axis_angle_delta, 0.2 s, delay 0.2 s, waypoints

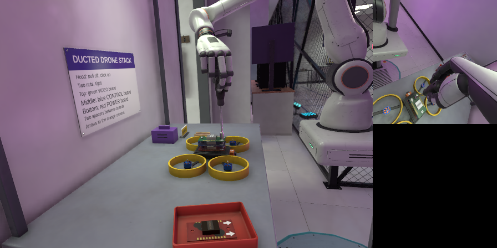R 492 69 1142, 1 1 -100, -48 88 1, 28, tips 22 41 177, 33 91 178, 9 90 178, -14 57 92, -30 56 83. Base. Camera 383 887 1215, 28 -93 -25, -96 -27 -8

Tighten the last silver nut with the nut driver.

position: 0.0 0.0 -0.1; rotation: -0.45 0.39 -0.80 0.5; gripper: 1.2; thumb: 0.1 1.7 -0.5; index: -0.1 -0.8 -0.2; middle: 0.0 -0.8 -0.3; ring: 0.0 0.0 -0.4; little: 0.1 0.1 -0.4
base: 0.0 0.0 0.0
